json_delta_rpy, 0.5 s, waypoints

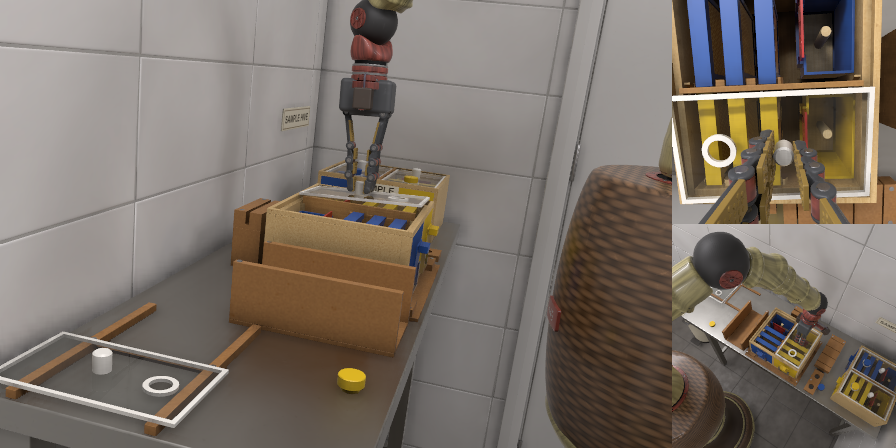R 498 -347 153, -4 6 -100, 99 -11 -5, 19. Base. Camera 384 802 349, 13 -96 -24, -98 -15 11

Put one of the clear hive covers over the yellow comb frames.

{"arm": {"position": {"x": -2.3, "y": 2.0, "z": -9.1}, "rotation": {"roll": -3.5, "pitch": -2.7, "yaw": 0.0}, "grip": 0.09}, "base": {"forward": 0.0, "left": -0.1, "turn_left": 0.0}}
